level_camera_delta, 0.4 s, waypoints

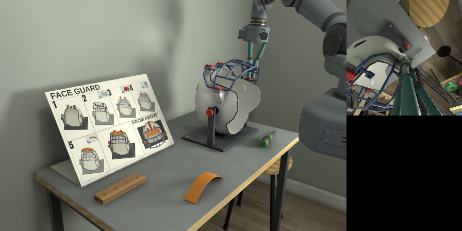R 328 224 1228, -9 99 -9, 67 12 73, 7. Camera 472, 0 31 95, 100 0 0

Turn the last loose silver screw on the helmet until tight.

R500501500491597491493
